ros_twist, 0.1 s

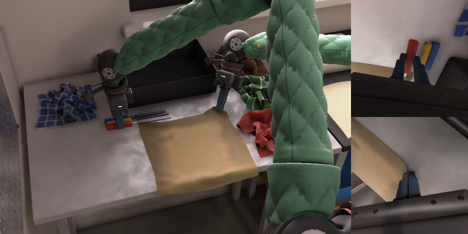R 727 279 23, -42 28 -87, 72 -48 -50, 2. L 657 598 47, 0 0 -100, 99 15 0, 19. Camera -356 519 943, 75 -7 -66, -9 -100 0

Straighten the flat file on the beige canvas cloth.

right_twist: {linear: {x: 0.000, y: 0.000, z: 0.000}, angular: {x: 0.00, y: 0.00, z: 0.00}}
right_gripper: {position: 0.001}
left_twist: {linear: {x: 0.014, y: -0.008, z: -0.078}, angular: {x: 0.00, y: 0.01, z: 0.13}}
left_gripper: {position: 0.000}
